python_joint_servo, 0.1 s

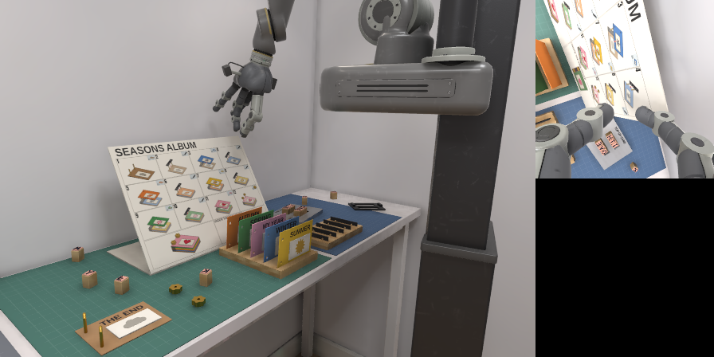R joints 12 15 -3 140 39 13 -28, 475 -78 1104, 31 4 -95, 82 -52 24, 25, tips 0 -25 176, 30 125 157, 0 23 178, -30 122 159. Torso joints 957. Base. Camera -97 837 1176, 46 -87 -20, -88 -47 1
arm.servo_j([0.215, 0.264, -0.051, 2.440, 0.680, 0.227, -0.490])
arm.gripper.move(0.025)
arm.move_thumb(0.000, -0.025, 0.176)
arm.move_index(0.030, 0.125, 0.157)
arm.move_middle(0.000, 0.023, 0.178)
arm.move_ring(-0.030, 0.122, 0.159)
torso.move(0.957)
base.move(0.000, 0.000, 0.000)

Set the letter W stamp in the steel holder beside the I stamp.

arm.servo_j([0.100, 0.239, -0.018, 2.423, 0.449, 0.250, -0.243])
arm.move_ring(-0.030, 0.125, 0.156)
